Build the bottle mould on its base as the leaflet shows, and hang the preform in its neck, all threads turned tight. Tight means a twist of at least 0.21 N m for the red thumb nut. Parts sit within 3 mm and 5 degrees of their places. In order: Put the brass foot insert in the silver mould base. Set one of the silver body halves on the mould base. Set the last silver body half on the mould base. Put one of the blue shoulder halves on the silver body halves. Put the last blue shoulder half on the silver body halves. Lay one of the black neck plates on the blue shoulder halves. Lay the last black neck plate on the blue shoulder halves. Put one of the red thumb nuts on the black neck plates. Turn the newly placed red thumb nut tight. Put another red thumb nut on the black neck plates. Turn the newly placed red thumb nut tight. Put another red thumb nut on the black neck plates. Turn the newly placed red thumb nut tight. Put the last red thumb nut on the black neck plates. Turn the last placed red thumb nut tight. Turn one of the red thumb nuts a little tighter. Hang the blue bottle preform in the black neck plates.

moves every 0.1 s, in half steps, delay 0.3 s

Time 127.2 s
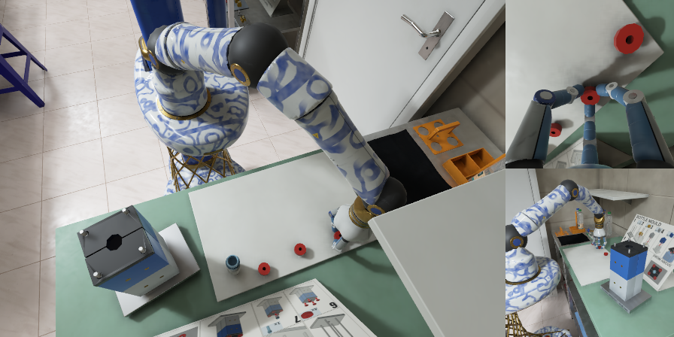C560 R563671301500600500549500413022t500482646i517509646m483510646e505569342

Ri466482474
hold
R499488502496500498500
R499470502487500494500
R498442504477500492500
R500416504468500488500
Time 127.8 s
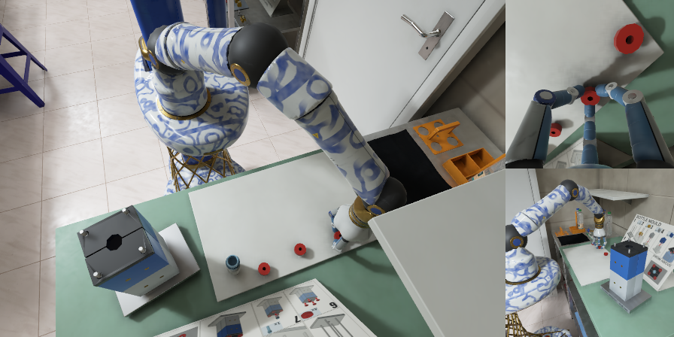C560 R563671301500600500549500413021t500483645i516509645m483510646e505569342

R487400499469486491500
R462392492478462501500
R434396482484438511500
R413406475486422516500
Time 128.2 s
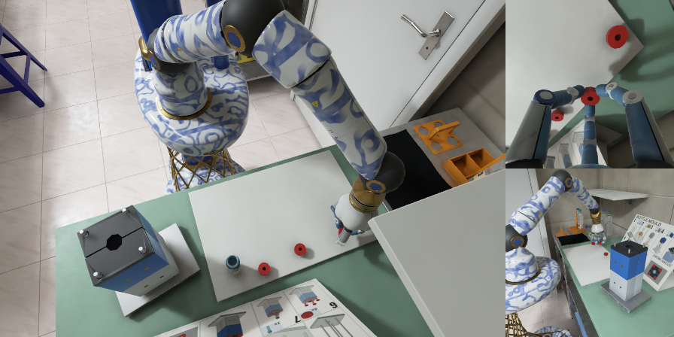C560 R563663301505599488548487413021t500483645i516509645m483510646e502557350

R401416472487414520500
R395424469485410524500
R392432468484412526500
R387436468485416524500
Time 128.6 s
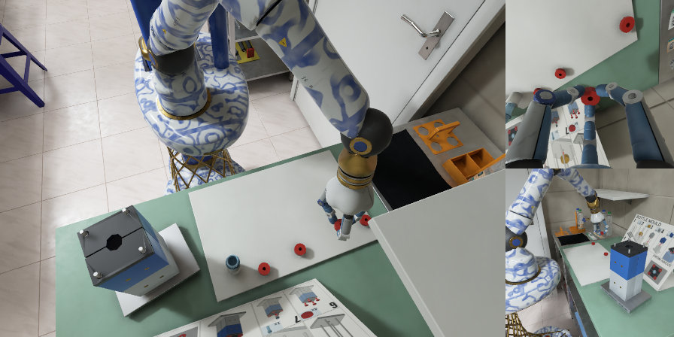C560 R550638298511596474579475444021t500483645i516509645m483510646e486541357

R384438466485418524500
R384442466485422524500t500527484i466483474m536479470
R384446466487428525500
R383450468490434524500
